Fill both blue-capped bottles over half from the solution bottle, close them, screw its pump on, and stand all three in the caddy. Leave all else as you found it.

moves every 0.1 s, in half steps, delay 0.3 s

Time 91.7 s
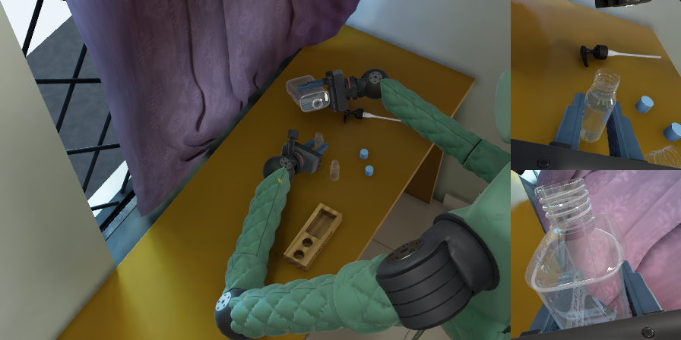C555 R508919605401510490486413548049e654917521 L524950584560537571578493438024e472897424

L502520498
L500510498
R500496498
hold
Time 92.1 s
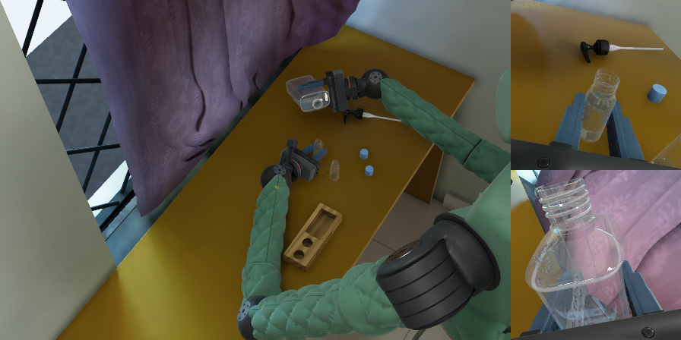C555 R509919605401510490486413548049e654917521 L524957585562531572576500435024e482905424

hold
hold
hold
L500498498
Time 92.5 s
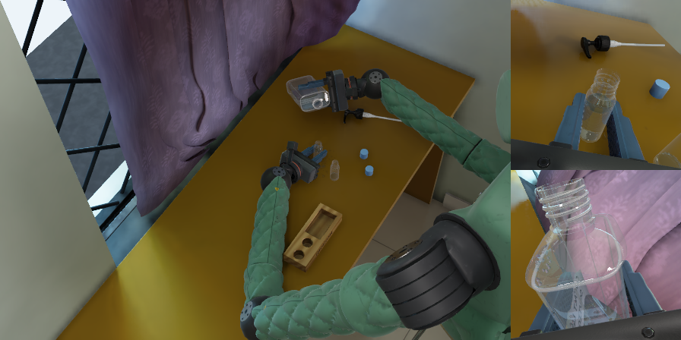C555 R509919605401510490486413548049e654917521 L524958585562531572576500435024e483905424

hold
hold
L500498498500500500534
hold
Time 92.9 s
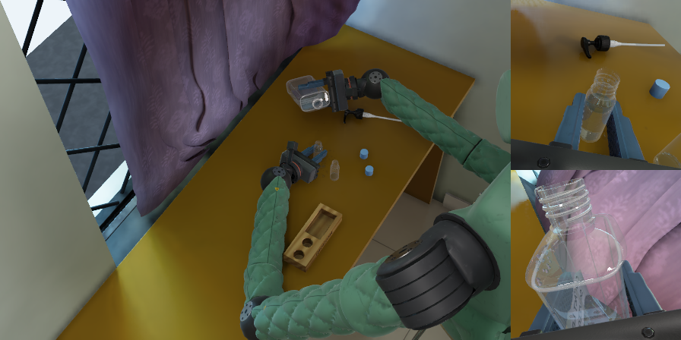C555 R509919605401510490486413548049e654917521 L524958585562531572576500435024e483905424

hold
hold
hold
hold
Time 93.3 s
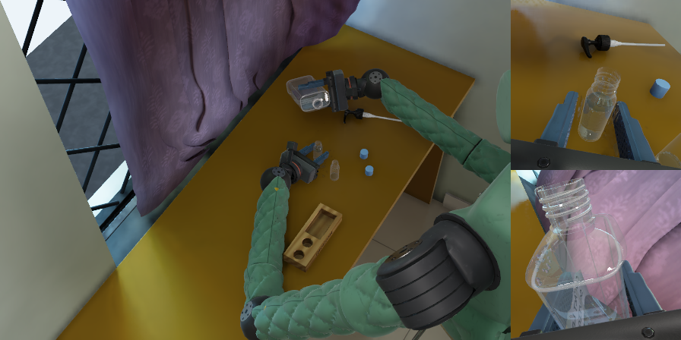C555 R509919605401510490486413548049e654917521 L523959585562531572576500435050e484905424

L495492493
L485486482
L474476463
L466466446
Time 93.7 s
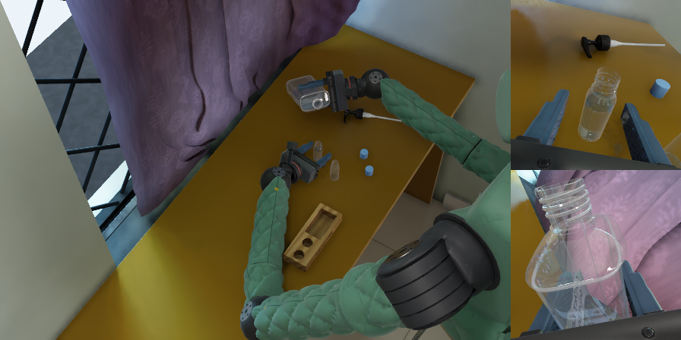C555 R509919605401510490486413548049e654917521 L524959585562531572576500435058e483905424

L478460431
L503460421
L526464417
L533466420
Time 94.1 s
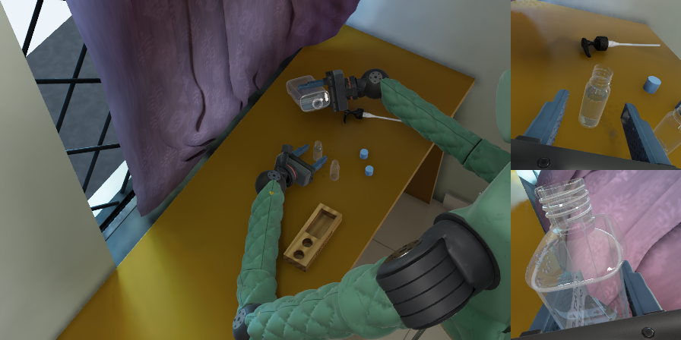C555 R509919605401510490486413548049e654917521 L519954579562531572576500435058e478903417

L531472433
L521478452
L514486472
hold
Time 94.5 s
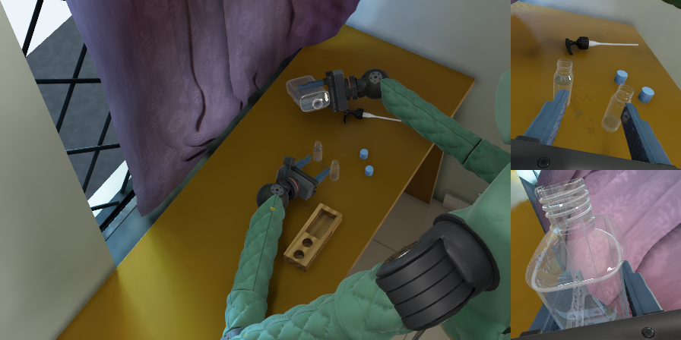C555 R509919605401510490486413548049e654917521 L522947563562531572576500435058e470900401

hold
hold
hold
hold
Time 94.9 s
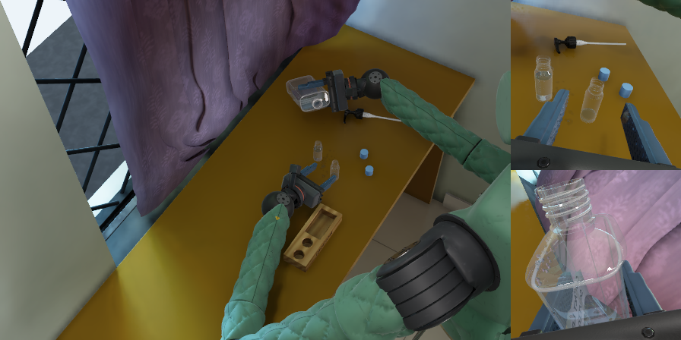C555 R508919605401510490486413548049e653917521 L525945556562531572576500435058e468898395

L504496497
hold
hold
L502498500
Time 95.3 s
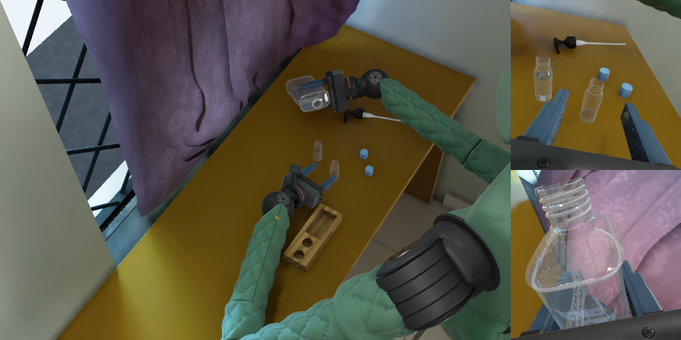C555 R508919605401510490486413548049e653917521 L525945556562531572576500435058e468899395

hold
L504498501
L509508507
L516522516
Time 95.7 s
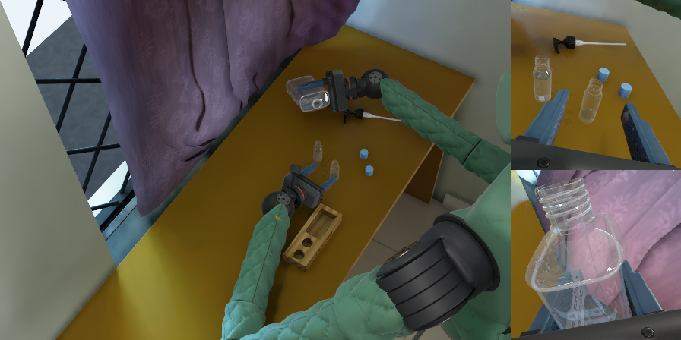C555 R508919605401510490486413548049e653917521 L525945556562531572576500435058e468899395

L524540527
L530548536500500502500
L531542534
L529530530
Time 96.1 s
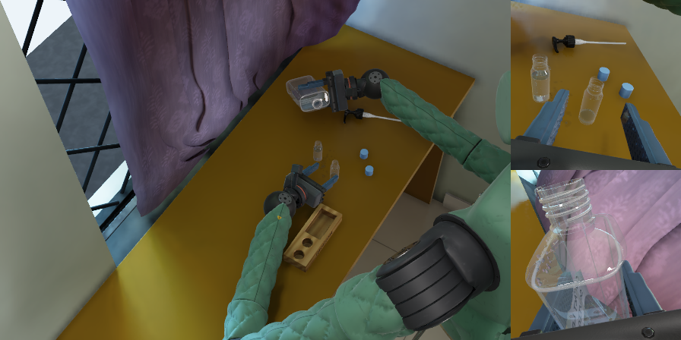C555 R508919605401511490486413548049e653917521 L527947557562531572576500435058e470900397

L522520523
L519514519
L512506510
L505500503
